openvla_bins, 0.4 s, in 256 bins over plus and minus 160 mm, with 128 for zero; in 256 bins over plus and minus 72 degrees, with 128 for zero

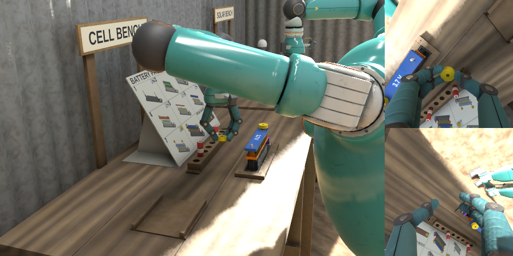R 336 -159 1329, 4 95 32, 36 28 -89, 38, tips 0 -28 145, 12 27 146, -12 27 146. L 77 20 1058, 3 95 31, -95 13 -28, 17, tips 0 17 145, 12 -18 146, -12 -16 146. Base. Camera 1322, -4 -95 -31

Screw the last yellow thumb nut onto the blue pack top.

128 128 128 128 128 128 76 128 128 128 128 128 128 128 128 128 180 126 148 128 123 126 3 128 128 128 128 128 128 128 128 128 128 128 128
